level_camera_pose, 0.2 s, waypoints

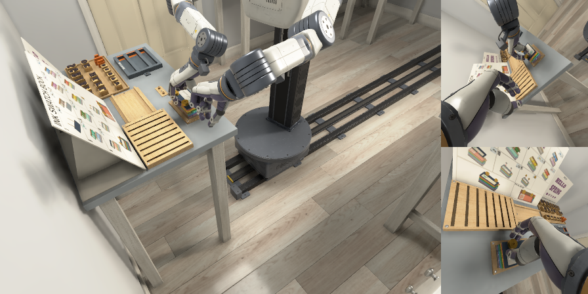R -156 598 790, 0 100 0, -100 0 3, 28, tips 15 26 124, 24 68 125, 6 68 126, -10 41 62, -21 39 56. L -62 489 569, -31 95 -8, 53 11 -84, 13, tips 15 -33 125, 24 -60 125, 7 -61 126, -10 -40 66, -21 -39 60. Base. Camera 1467, -5 72 69, 100 6 0
R461649447500600500400500503028t500500500i500500500m500500500r500500500l500500500 L484622392469595492553511416013t500500500i500500500m500500500r500500500l500500500 B500500500

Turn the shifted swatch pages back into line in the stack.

R461649448500600500411500454028r500500502l500500502 L484622392469595492553511416014
